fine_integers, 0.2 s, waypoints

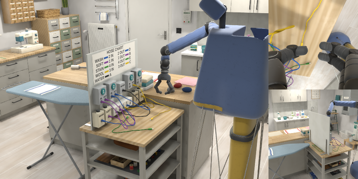R 630 -404 200, -3 17 -99, -98 -21 0, 26, tips 0 -25 159, 15 24 160, -15 23 160. Base. Camera -515 1993 1134, 49 -81 -32, -86 -51 -2
63046,-40354,20023,-23493,19043,1996,2629,0,-2509,15883,1517,2393,16008,-1517,2347,16010,0,0,0

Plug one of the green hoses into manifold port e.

61829,-35271,19437,-26290,15419,2302,2650,0,-2531,15879,1517,2374,16005,-1517,2373,15967,4,0,0
